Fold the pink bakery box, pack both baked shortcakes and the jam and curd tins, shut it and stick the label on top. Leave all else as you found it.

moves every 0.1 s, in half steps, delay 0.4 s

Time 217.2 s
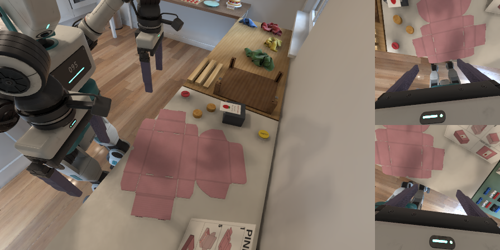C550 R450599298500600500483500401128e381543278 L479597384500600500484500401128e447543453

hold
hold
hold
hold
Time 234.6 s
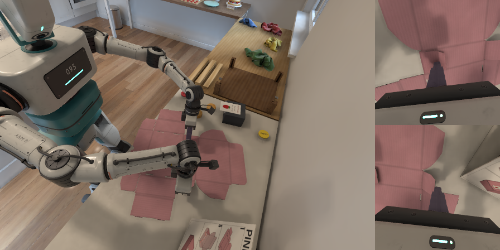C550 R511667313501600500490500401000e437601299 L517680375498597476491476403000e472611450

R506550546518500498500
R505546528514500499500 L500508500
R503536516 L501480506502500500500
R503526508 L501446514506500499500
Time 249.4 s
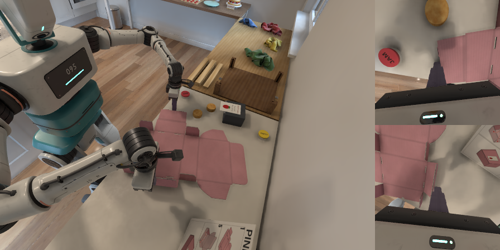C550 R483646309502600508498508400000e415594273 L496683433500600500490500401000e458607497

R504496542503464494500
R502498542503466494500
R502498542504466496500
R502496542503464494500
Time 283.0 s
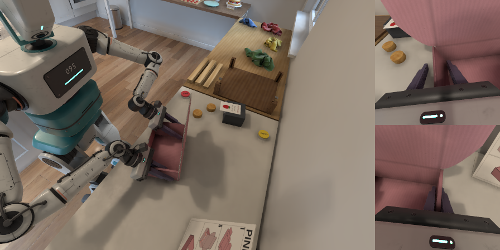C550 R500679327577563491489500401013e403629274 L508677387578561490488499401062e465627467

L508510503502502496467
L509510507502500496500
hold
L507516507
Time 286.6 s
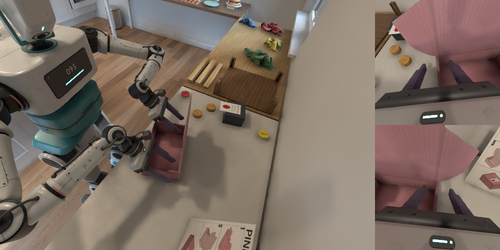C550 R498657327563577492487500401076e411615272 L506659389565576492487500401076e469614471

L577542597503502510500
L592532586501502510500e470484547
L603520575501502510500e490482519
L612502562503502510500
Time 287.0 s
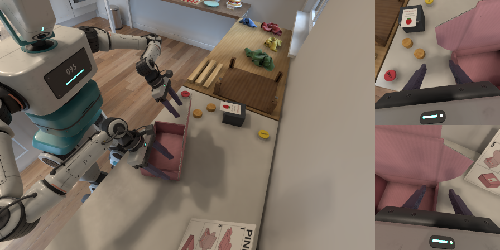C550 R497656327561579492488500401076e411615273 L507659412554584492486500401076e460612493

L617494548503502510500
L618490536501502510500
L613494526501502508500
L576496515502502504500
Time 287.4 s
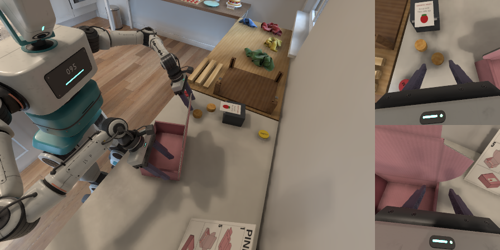C550 R497657327561579492488500401076e411615273 L527665430547588493484500401076e457609498

hold
R500500500 L502500500
hold
hold
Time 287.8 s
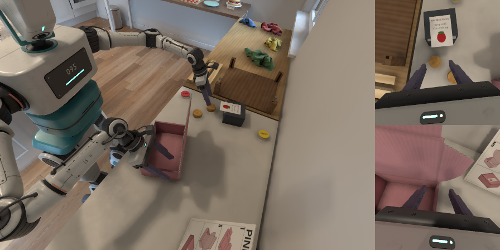C550 R497657327561579492488500401076e411615273 L552663438540591492482499402076e465607486

L500502498
hold
L498502496
hold
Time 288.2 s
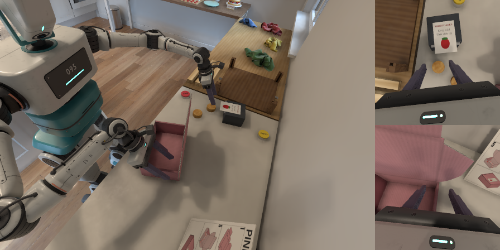C550 R497657327561579492488500401076e411615273 L553663438540591493482500402076e465607486

hold
L500500500
hold
L500510502500500500493
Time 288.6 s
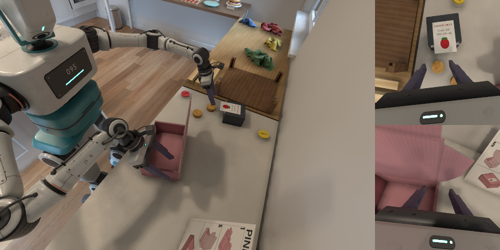C550 R497657327561579492488500401076e411615273 L553663438540591493482500402076e465608486

L500536502
L500558504
L502562502
L502552502
L500536500
L500524500
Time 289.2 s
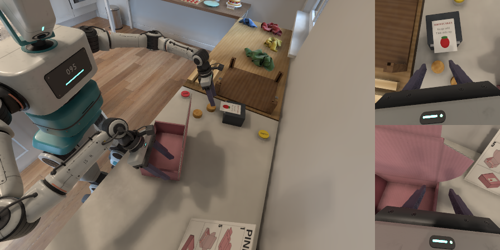C550 R497657327561579492488500401076e411615273 L553668438540591493482500402069e464611486

L500522500
L500518500
hold
hold
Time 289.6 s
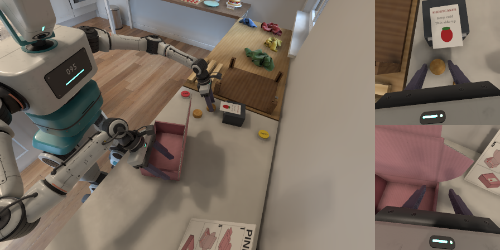C550 R497657327561579492488500401076e411615273 L553678438540591493482500402069e464614485

hold
hold
hold
L500498502
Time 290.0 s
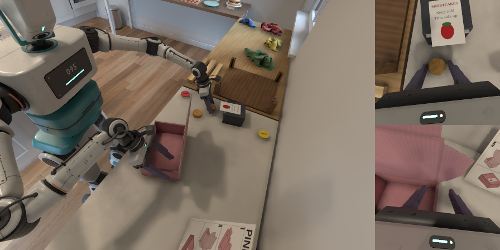C550 R497657327561579492488500401076e411615273 L553681438540591493482500402069e463615485

hold
hold
hold
L500500500500500500497
L500500500500500500496
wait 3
L500500500500500500497
hold
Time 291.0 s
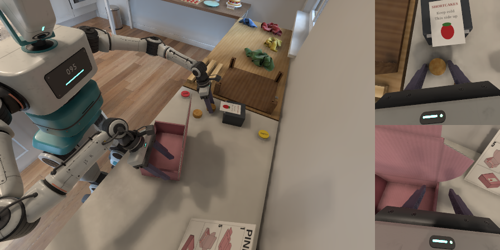C550 R497657327561579492488500401076e411615273 L553681439540591493482500402069e463615485

L500500500500500500497
hold
L500500500500500500497
hold
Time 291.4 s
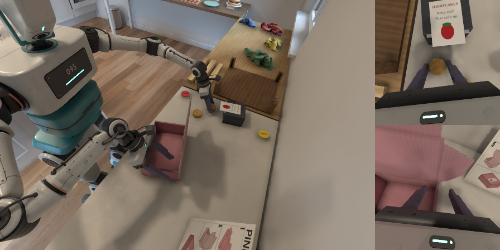C550 R497657327561579492488500401076e411615273 L553681439540591493482500402062e463615485

L500500500500500500497
hold
hold
hold
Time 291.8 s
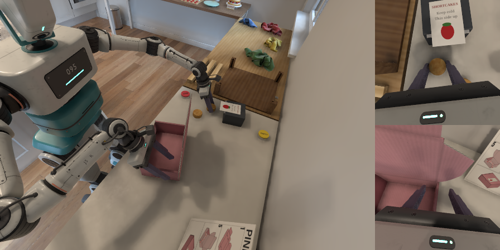C550 R497657327561579492488500401076e411615273 L553681439540591493482500402056e463615485

hold
L500500500500500500497
L500500500500500500496
L500500500500500500509
L500500500500500500497
L500500500500500500496
L500500500500500500509
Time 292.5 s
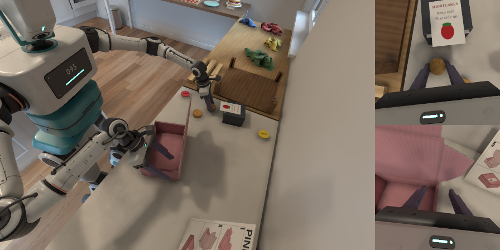C550 R497657327561579492488500401076e411615273 L553681439540591493482500402052e463615485

hold
hold
hold
hold
hold
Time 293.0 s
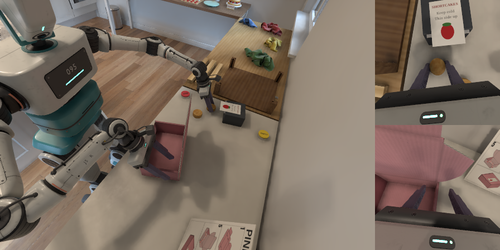C550 R497657327561579492488500401076e411615273 L553681439540591493482500402050e463615485

hold
R472490462489492513500 L500468500e501482506
R445480425480482526500 L498436500e503468510
R434474410477478530500 L484414497e500460518
R432476410477478532500 L461416493e492468527
R434476410479476534500 L426446487e478482544
R438478417483478532500 L394478478
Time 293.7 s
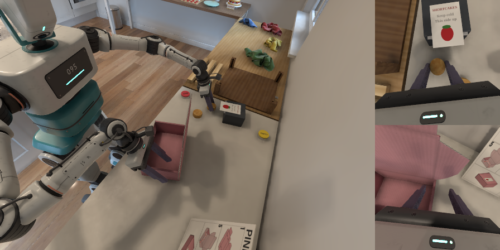C550 R491655319554583490494491401076e407611269 L553674439541591493482500402050e464612486

R461486449490486519500 L382486464
R488494481495496507500 L385478454
L392474439
L403470426
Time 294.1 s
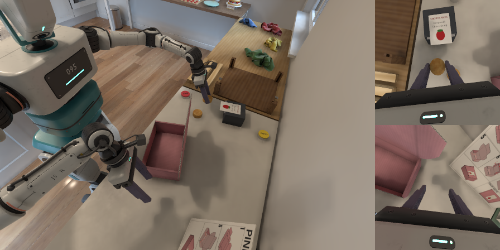C550 R477650300536592484516478404076e397603263 L538662435541591493482501402050e459607495

L415466409e534492451
L429468398e544486432
L442474389
L455480382
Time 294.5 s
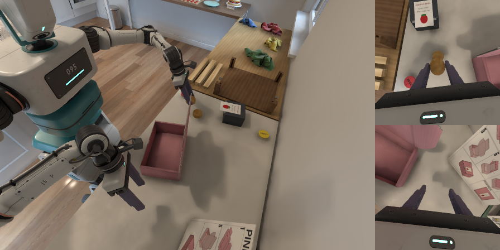C550 R476649298534593483518476405076e396602262 L515656423541591493482501402050e459607496

R500500500 L473488376
L489500375
L511514377
L524522389e507498397
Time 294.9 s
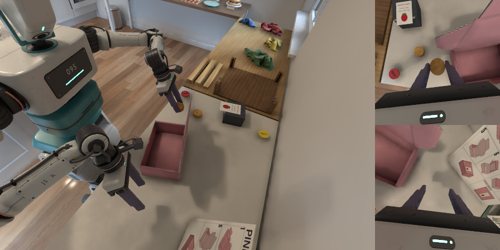C550 R476649298533593483518476405076e396602262 L503650402541591493482501402050e466605483

L520518432
hold
hold
hold
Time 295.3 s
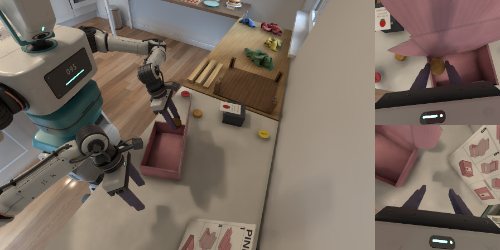C550 R476649297534593483518476405076e396602262 L502651376540592494483501402050e473605456

hold
hold
L502536500
L502574498
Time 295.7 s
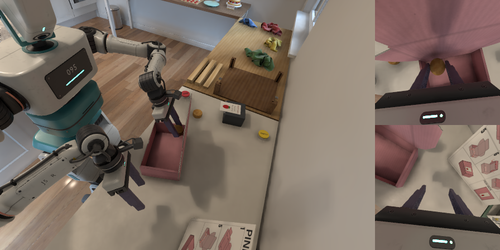C550 R476649298534593483518476405076e396603262 L504653370540591493482501402050e473604449

L500588500
L500582500
L500570500
L500556500
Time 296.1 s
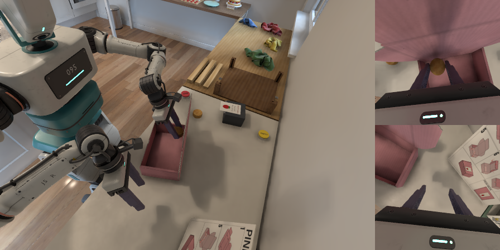C550 R476649298534593483518476405076e396603262 L504658370540591493482500402050e473606449

L500540500e496510502
L500526500e496508502
L500512500e498504502
hold
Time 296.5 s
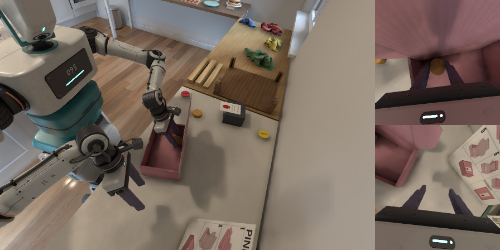C550 R476649298534593483518476405076e396603262 L504676370540591493482501402050e471617449

hold
hold
L500500500500500500516
hold
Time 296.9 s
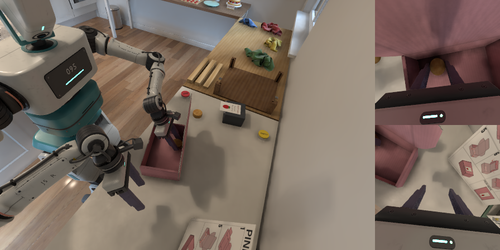C550 R476649298534593483518476405076e396602262 L504680370540591493482500402050e471618449

hold
hold
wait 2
L500478500
L500440500
